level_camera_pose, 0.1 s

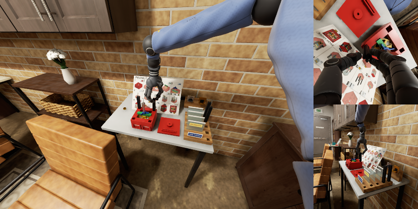R -20 424 627, -1 100 -1, -83 -1 -55, 20, tips 0 -23 176, 15 19 177, -15 21 178. Base. Head 4 37. Camera 586, 0 60 80, 100 1 0
R495606407499600499417499445020t500500500i500500500m500500500 B500500500 E500500

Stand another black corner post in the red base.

R495601407499600499417499445031t500495500i500507501m500506500
